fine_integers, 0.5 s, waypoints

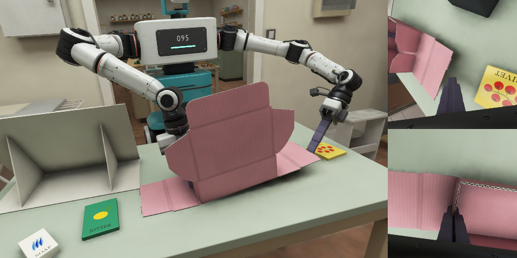R 522 -109 825, 15 12 -98, 4 99 13, 3. L 535 310 846, 11 -57 -81, -47 69 -55, 0. Base. Camera 1078 -257 1230, -89 26 -38, 31 95 -7
52248,-10934,82472,756,29888,1903,263,53519,30960,84620,7661,-28509,9500,0,0,0,0

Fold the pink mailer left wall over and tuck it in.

52291,-10748,82379,688,29962,696,30,53718,27456,86365,6784,-28940,9570,0,13,-3,-2
